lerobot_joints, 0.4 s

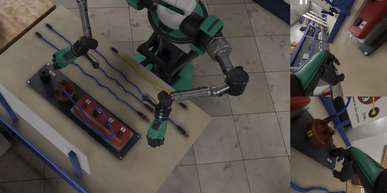R joints 133 42 -116 99 60 -84 59, 627 -257 80, 1 -48 -88, 98 -17 10, 18, tips 15 23 124, 15 70 125, 7 43 74, -10 41 66, -21 39 59. L joints 131 56 -111 99 61 -76 40, 628 333 80, 2 42 -91, -100 -4 -4, 19, tips 15 -23 124, 15 -70 125, 6 -43 74, -10 -40 66, -22 -39 60. Torso joints 154. Base. Camera 1101 449 1559, -37 -18 -91, -62 78 10
{"right_j1.pos": 133.4, "right_j2.pos": 41.7, "right_j3.pos": -115.9, "right_j4.pos": 99.0, "right_j5.pos": 59.8, "right_j6.pos": -84.4, "right_j7.pos": 59.0, "right_grip.pos": 19, "right_thumb_x.pos": 14.9, "right_thumb_y.pos": 23.2, "right_thumb_z.pos": 123.9, "right_index_x.pos": 15.4, "right_index_y.pos": 70.0, "right_index_z.pos": 125.1, "right_middle_x.pos": 6.6, "right_middle_y.pos": 43.4, "right_middle_z.pos": 73.7, "right_ring_x.pos": -9.6, "right_ring_y.pos": 40.6, "right_ring_z.pos": 66.2, "right_little_x.pos": -21.5, "right_little_y.pos": 39.4, "right_little_z.pos": 59.2, "left_j1.pos": 130.5, "left_j2.pos": 56.3, "left_j3.pos": -110.5, "left_j4.pos": 98.7, "left_j5.pos": 60.7, "left_j6.pos": -75.9, "left_j7.pos": 40.2, "left_grip.pos": 19, "left_thumb_x.pos": 14.9, "left_thumb_y.pos": -23.1, "left_thumb_z.pos": 123.8, "left_index_x.pos": 15.5, "left_index_y.pos": -70.1, "left_index_z.pos": 125.1, "left_middle_x.pos": 6.2, "left_middle_y.pos": -43.1, "left_middle_z.pos": 74.2, "left_ring_x.pos": -9.9, "left_ring_y.pos": -40.3, "left_ring_z.pos": 65.9, "left_little_x.pos": -21.6, "left_little_y.pos": -38.8, "left_little_z.pos": 59.8, "t1.pos": 154.1, "forward.pos": 0.0, "left.pos": 0.0, "turn_left.pos": 0.0}

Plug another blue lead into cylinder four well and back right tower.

{"right_j1.pos": 135.1, "right_j2.pos": 45.2, "right_j3.pos": -120.6, "right_j4.pos": 100.2, "right_j5.pos": 57.5, "right_j6.pos": -82.0, "right_j7.pos": 44.8, "right_grip.pos": 19, "right_thumb_x.pos": 15.0, "right_thumb_y.pos": 23.0, "right_thumb_z.pos": 123.9, "right_index_x.pos": 15.4, "right_index_y.pos": 69.9, "right_index_z.pos": 125.0, "right_middle_x.pos": 6.6, "right_middle_y.pos": 43.2, "right_middle_z.pos": 73.1, "right_ring_x.pos": -9.6, "right_ring_y.pos": 40.7, "right_ring_z.pos": 66.3, "right_little_x.pos": -21.2, "right_little_y.pos": 39.3, "right_little_z.pos": 58.6, "left_j1.pos": 131.4, "left_j2.pos": 54.7, "left_j3.pos": -115.4, "left_j4.pos": 100.0, "left_j5.pos": 53.1, "left_j6.pos": -79.3, "left_j7.pos": 35.8, "left_grip.pos": 19, "left_thumb_x.pos": 15.0, "left_thumb_y.pos": -23.0, "left_thumb_z.pos": 123.8, "left_index_x.pos": 15.4, "left_index_y.pos": -70.2, "left_index_z.pos": 125.0, "left_middle_x.pos": 6.2, "left_middle_y.pos": -43.1, "left_middle_z.pos": 74.3, "left_ring_x.pos": -10.0, "left_ring_y.pos": -40.4, "left_ring_z.pos": 65.3, "left_little_x.pos": -21.4, "left_little_y.pos": -38.7, "left_little_z.pos": 59.8, "t1.pos": 153.4, "forward.pos": 0.0, "left.pos": 0.0, "turn_left.pos": 0.0}
